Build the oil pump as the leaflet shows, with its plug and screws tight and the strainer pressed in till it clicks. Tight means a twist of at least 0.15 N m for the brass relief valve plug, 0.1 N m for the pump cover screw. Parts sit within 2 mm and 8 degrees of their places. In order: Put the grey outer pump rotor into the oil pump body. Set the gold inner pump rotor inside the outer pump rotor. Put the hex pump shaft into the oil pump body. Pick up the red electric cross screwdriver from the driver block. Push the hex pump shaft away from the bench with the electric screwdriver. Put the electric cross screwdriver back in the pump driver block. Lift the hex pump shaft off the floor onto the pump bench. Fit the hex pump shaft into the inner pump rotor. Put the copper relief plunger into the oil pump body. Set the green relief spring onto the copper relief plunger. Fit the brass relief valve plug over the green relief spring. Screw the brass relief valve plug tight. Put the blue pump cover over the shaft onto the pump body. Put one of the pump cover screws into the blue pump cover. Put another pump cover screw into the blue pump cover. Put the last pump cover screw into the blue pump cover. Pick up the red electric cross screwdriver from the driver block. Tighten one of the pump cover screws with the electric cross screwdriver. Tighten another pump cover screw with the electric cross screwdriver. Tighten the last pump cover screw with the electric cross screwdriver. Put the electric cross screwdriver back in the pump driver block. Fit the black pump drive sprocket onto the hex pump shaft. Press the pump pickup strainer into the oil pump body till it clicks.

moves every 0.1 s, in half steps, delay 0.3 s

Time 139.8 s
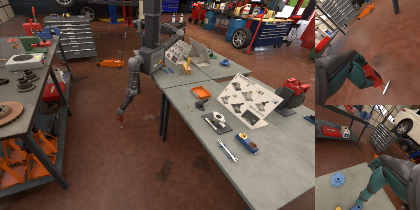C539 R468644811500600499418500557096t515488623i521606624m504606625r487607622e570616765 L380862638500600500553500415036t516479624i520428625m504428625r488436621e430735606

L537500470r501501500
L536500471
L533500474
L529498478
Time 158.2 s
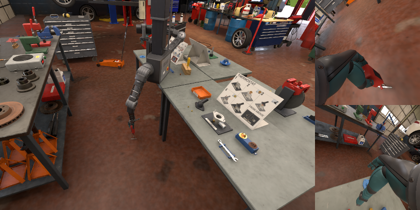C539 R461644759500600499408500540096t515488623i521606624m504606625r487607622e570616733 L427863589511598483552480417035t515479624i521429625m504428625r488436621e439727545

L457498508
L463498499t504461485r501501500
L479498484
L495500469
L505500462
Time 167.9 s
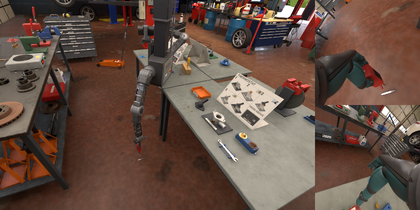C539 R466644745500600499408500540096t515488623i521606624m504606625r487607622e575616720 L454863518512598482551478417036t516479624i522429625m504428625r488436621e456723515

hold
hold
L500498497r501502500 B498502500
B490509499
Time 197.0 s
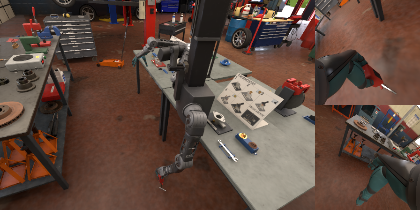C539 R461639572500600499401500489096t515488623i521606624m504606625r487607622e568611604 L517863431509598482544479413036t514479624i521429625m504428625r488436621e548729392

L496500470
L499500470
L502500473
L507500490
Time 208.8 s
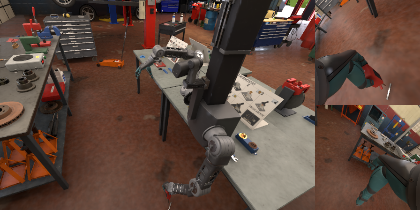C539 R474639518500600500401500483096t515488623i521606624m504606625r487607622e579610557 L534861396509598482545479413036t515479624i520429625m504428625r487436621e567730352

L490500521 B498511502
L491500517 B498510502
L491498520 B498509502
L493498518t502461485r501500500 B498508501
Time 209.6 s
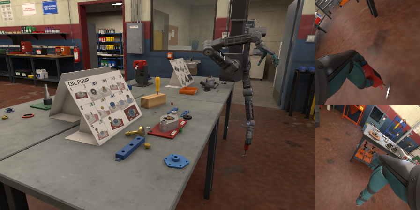C517 R706534635500600501581500441096t515488623i521606624m504606625r487607622e605506682 L748757754507598519532479593036t514479624i520429625m504428625r487436621e756626811

L498500496m500515495r501502499 B499503500
L498500494
hold
hold
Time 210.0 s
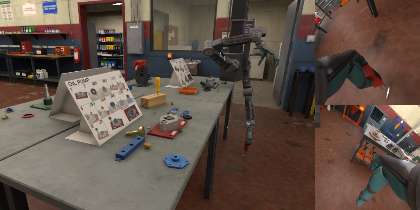C517 R708534637500600501581500442096t515488623i521606624m504606625r487607622e606506684 L748757754507598519532479593036t514479624i520429625m504428626r487435621e756626810

Lt504461485r501503499
hold
hold
L496506498
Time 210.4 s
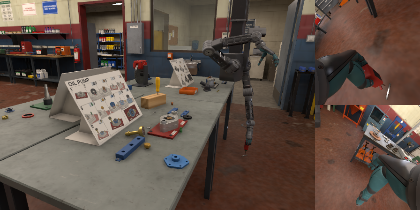C517 R708534637500600501581500441096t515488623i521606624m504606625r487607622e606506685 L748757754507598519532480592036t514479624i520429625m503428625r487435621e756626810

L494512496
L492510502
L488504514
L484500538
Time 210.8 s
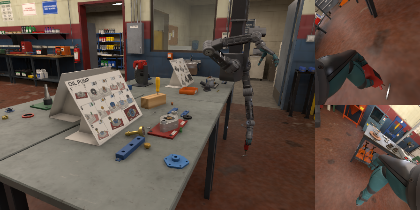C517 R708534637500600501581500441096t515488623i521606624m504606625r487607622e606506685 L747757754507598519532479592036t514479624i520429625m503428625r487436621e756626809

L482500556
L488500562
L498500556
L510498548
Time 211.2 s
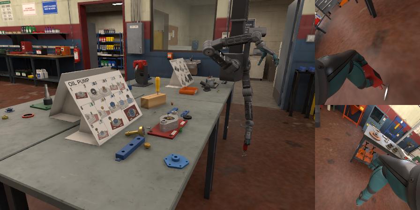C517 R707534637500600500581500441096t515488623i521606624m504606625r487607622e606506685 L745758757507598519532480592036t514479624i520429625m503428625r487436621e754627811

L518498546
L528498544
L532500538
L526500504
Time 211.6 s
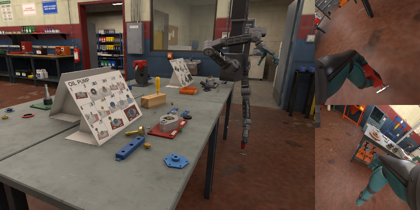C517 R707534637500600501581500441096t515488623i521606624m504606625r487607622e606506685 L744758768507598519532480592035t514479624i520429625m503428625r487436621e755627822

L516500470e520496460
L514500450t504461485r500502500e518496444
L524500458e516496450
L540500488502500500500e510498482
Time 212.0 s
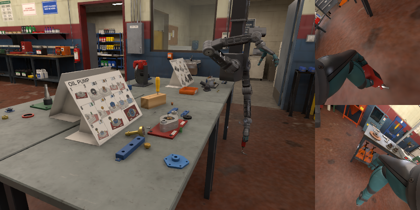C517 R708534638500600501581500442096t515488623i521606624m504606625r487607622e606506685 L749758775507598519532479592035t514479624i520429625m503428625r487436621e761625826

L550498520r501498500e506500512
L550500540e504500528
L540500542e502500530
L528500542r501503500e504500534
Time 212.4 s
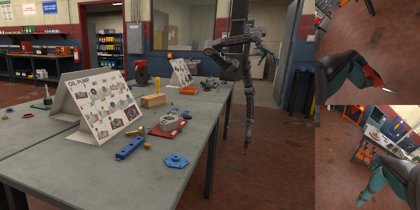C517 R707534637500600500581500441096t515488623i521606624m504606625r487607622e606506685 L753758767507598519532480592035t514479624i520429625m503428625r487436621e764625817

L520500542e504498536
L512500550e502498538
L504500548r500497500e498498534
L486500522e498500516
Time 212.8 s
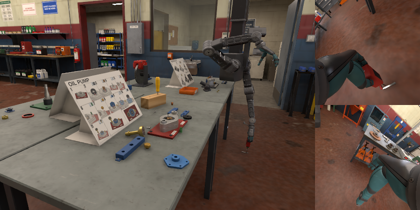C517 R708534637500600501581500441096t515488623i521606624m504606625r487607622e606506685 L761758774507598520532479592036t514479624i520429625m503428625r487435621e764624823

L470500490e502502494
L456500472r501503499e506502484
L456500484e510500488
L466500518e510498506
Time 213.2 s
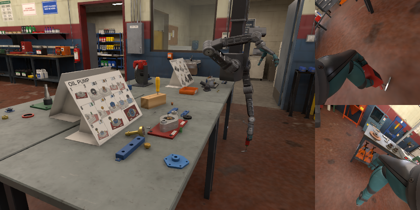C517 R708534638500600501581500442096t515488623i521606624m504606625r487607622e606506685 L763758784507598520532479592036t514479624i520429625m503428625r487435621e764624830

L478500548r500501500e502496530
L492500562e490498548
L498498556
L508498550r501500500
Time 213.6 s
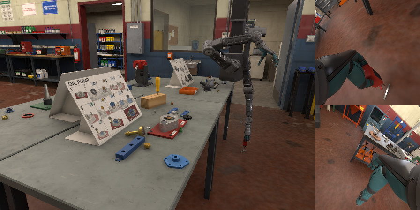C517 R707534637500600500581500441096t515488623i521606624m504606625r487607622e606506685 L754758781507598519532479592036t514479624i520429625m503428625r487436621e766624828

L518500546
L528500544
L532500538
L526500506
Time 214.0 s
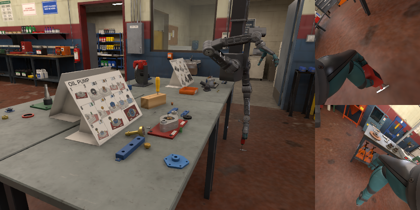C517 R707534637500600501581500441096t515488623i521606624m504606625r487607622e606506685 L753758792507598520532479592035t514479624i520429625m503428625r487436621e763623838

L518500470
L516500450
L524500456
L538500488
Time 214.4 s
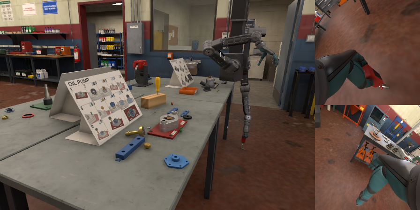C517 R708534638500600501581500442096t515488623i521606624m504606625r487607622e606506685 L759758799507598520532479592035t514479624i520429625m503428625r487436621e760623842

L548498518
L550500540
L540500542
L528500544
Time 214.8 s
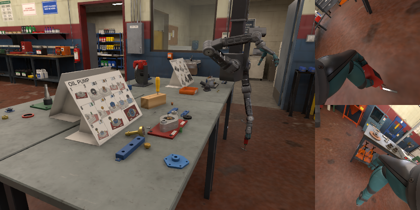C517 R707534637500600500581500441096t515488623i521606624m504606625r487607622e606506685 L763758791507598519532479592035t514479624i520429625m503428625r487436621e762623836

L520498544e504496518
L512500550e502494520
L506500550
L502500534
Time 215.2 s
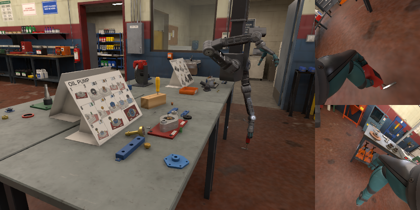C517 R708534637500600501581500441096t515488623i521606624m504606625r487607622e606506685 L771758799507598519532479592036t514479624i520429625m503428625r487436621e762623839

L500498512
hold
hold
hold
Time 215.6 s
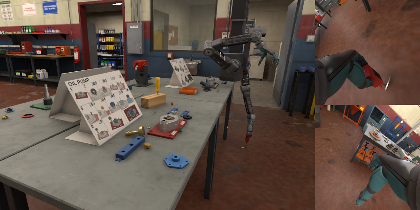C517 R708534637500600501581500442096t515488623i521606624m504606625r487607622e606506685 L773758808507598520532479592035t514479624i520429625m503428625r487436621e762622842

hold
L494502490504500498500
L488504478508498498500
L484504470510496496500
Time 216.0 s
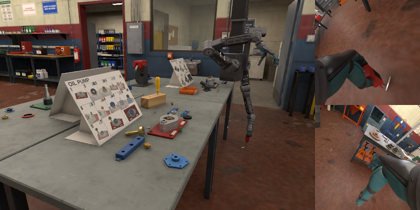C517 R708534637500600500581500441096t515488623i521606624m504606625r487607622e606506685 L773758808507598520532479592035t514479624i520429625m503428625r487436621e762622842

L484504470510494496500
L484504474510494496500
L484506476510496498500
L484504476510496498500
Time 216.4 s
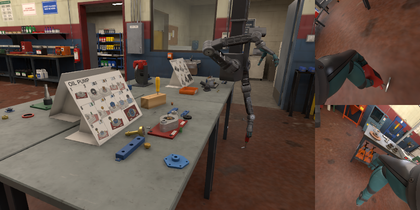C517 R707534637500600500581500441096t515488623i521606624m504606625r487607622e606506685 L771759805508597524531475592035t514479624i520429625m503428625r487436621e763622841

L474502478
L464500490
L460500520
L470500548
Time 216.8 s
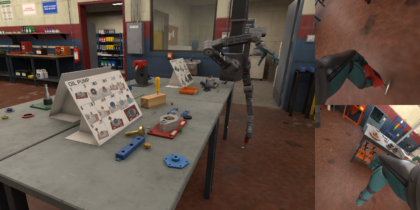C517 R708534637500600501581500441096t515488623i521606624m504606625r487607622e606506685 L768760800509595531528468591035t514479624i520429625m503428625r487436621e768622834

L490498560
L506498554
L512500548
L516500544
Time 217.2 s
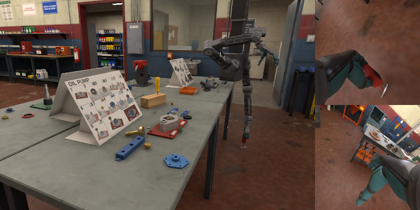C517 R707534637500600501581500441096t515488623i521606624m504606625r487607622e606506685 L760760802509594532527467590035t514479624i520429625m503428625r487436621e766622838

L524500542
L534500538
L530500508
L518498476
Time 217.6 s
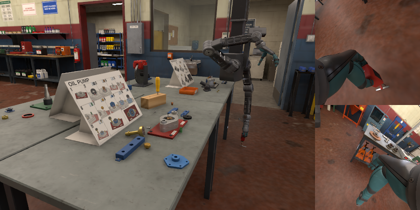C517 R707534637500600501581500441096t515488623i521606624m504606625r487607622e606506685 L762760812509594532527467590035t514479624i520429625m503428625r487436621e771620839

L512500456
L520500458
L538500484
L552498512
